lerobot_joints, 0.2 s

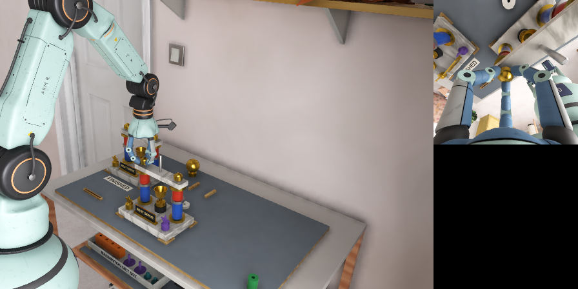R joints -6 12 118 -1 42 167, 397 39 198, 0 0 -100, -94 -33 0, 21, tips 0 -19 145, 16 9 145, -16 10 146. Torso joints 278. Base. Camera -352 -782 754, 74 53 -41, 60 -80 6
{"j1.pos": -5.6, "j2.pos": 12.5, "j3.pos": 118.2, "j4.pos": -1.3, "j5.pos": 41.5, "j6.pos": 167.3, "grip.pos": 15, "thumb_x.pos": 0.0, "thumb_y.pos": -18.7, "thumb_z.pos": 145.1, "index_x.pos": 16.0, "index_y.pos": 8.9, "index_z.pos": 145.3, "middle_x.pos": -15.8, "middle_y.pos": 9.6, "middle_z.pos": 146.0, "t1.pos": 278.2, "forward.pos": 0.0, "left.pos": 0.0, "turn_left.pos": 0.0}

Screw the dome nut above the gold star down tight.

{"j1.pos": -5.6, "j2.pos": 12.2, "j3.pos": 118.2, "j4.pos": -1.2, "j5.pos": 41.8, "j6.pos": 167.6, "grip.pos": 4, "thumb_x.pos": 0.0, "thumb_y.pos": 1.8, "thumb_z.pos": 133.6, "index_x.pos": -12.8, "index_y.pos": -0.5, "index_z.pos": 127.3, "middle_x.pos": 11.8, "middle_y.pos": -8.8, "middle_z.pos": 125.9, "t1.pos": 278.3, "forward.pos": 0.0, "left.pos": -0.1, "turn_left.pos": 0.0}
